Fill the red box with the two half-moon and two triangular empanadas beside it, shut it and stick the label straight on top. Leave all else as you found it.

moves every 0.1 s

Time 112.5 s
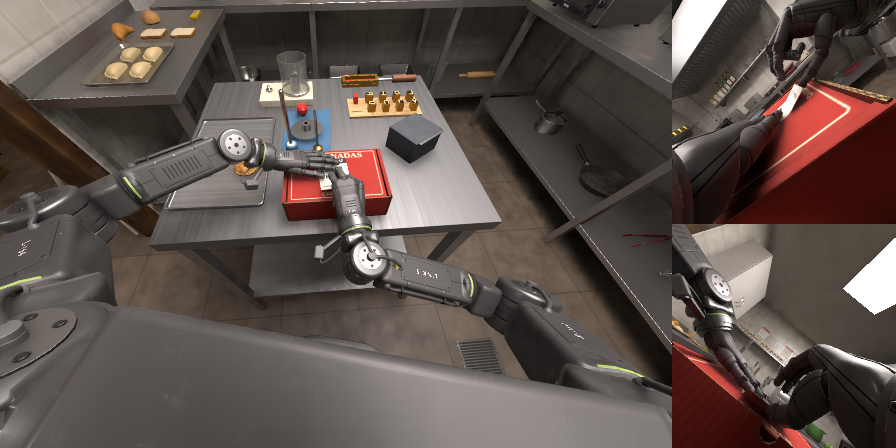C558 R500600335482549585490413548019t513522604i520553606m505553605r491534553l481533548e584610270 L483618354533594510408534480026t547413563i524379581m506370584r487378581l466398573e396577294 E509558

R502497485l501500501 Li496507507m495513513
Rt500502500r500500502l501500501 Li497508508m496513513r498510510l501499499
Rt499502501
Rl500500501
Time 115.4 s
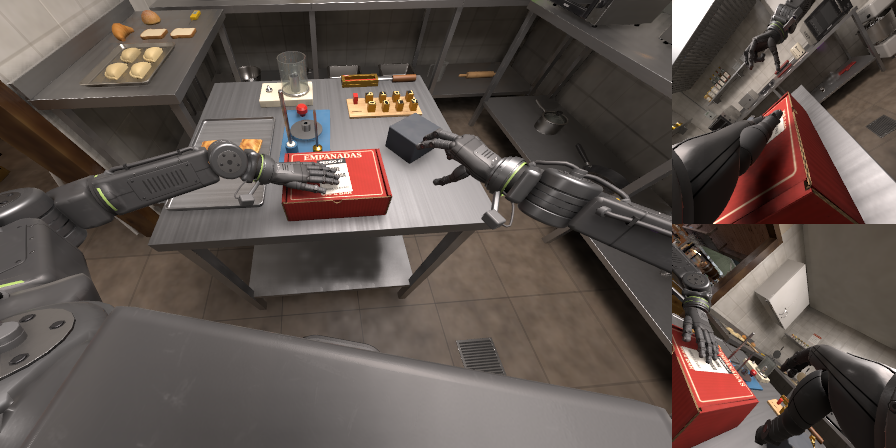C558 R550584336457574552453432556070t512498605i520580606m505580605r491534555l482533550e629557245 L483616339528596508407529477023t547413563i523380581m501375589r485378582l467397572e390573288 E509558

R507496500 L500515498m504498498
Lm504499500
R500500500500500500500 Lm504502502
L501505500499501502500m504503504r501503503
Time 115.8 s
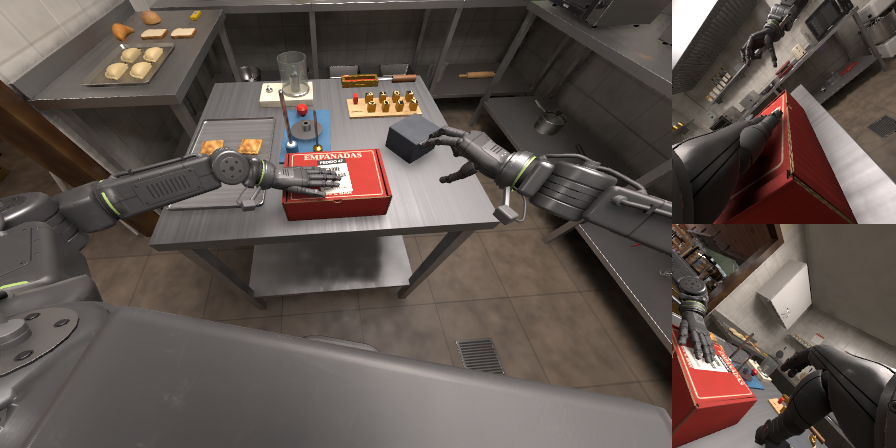C558 R552583336456574551452433557070t512498605i520580606m505580605r491534555l482533550e629554245 L483618339530595508408531477028t547413563i523377579m503368581r485376579l467396571e390574288 E509558

Lm504503504r501503504
Li500503503m504504505r501504504l499500500
Li500503504m503505506
Li500504505r501504505
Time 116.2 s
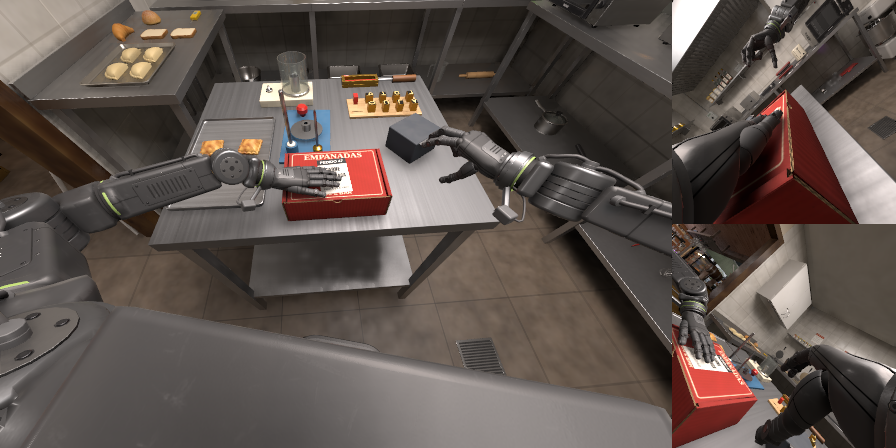C558 R552583336456574551452433557070t512498605i520580606m505580605r491534555l482533550e629554245 L483618339530595508408531478028t547413563i523378579m504368582r485376579l466396571e390574288 E509558

Lm502506507r501505507
Lm502507508r500506507l500501501
R500499498 Li499504504m502507508r500505506
Li499504504m502508508r500504505
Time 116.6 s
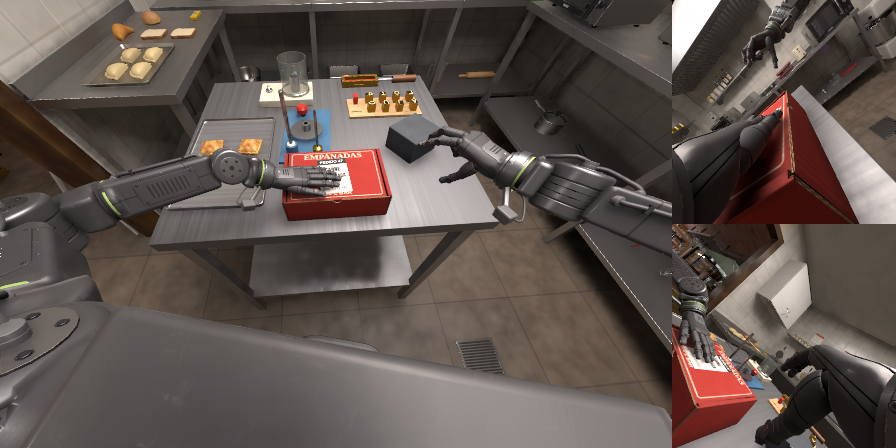C558 R552583336456574551452433557070t512498605i520580606m505580605r491534555l482533550e629554245 L483618339531595508408532478027t547413563i523378580m504369583r485377580l466397572e390574288 E509558

R500499498 Li499505505m502508509r500505506
Lm502508509r501506506
hold
Li499505505m501509509
